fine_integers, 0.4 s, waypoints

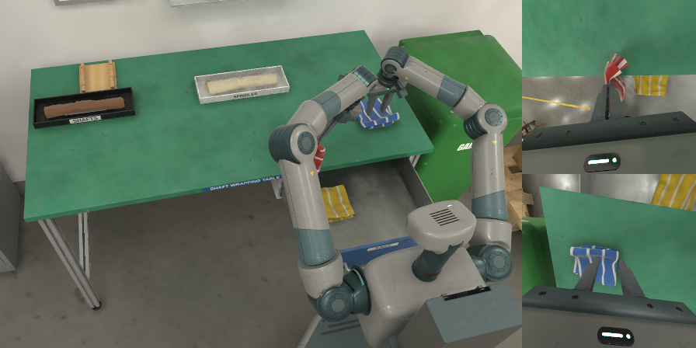R 709 -145 967, 13 -6 -99, 0 100 -6, 43. L 580 129 1015, 1 41 -91, 4 -91 -41, 3. Base. Camera -380 605 2195, 58 -18 -80, -23 -97 5
70923,-14494,96691,-119,30056,-899,4333,57992,12867,101497,-27200,-507,-235,341,0,0,0

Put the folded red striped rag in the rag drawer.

74775,-12578,95843,-183,29991,-1909,4333,41156,10938,97586,-25394,-475,-35,365,-11,0,0
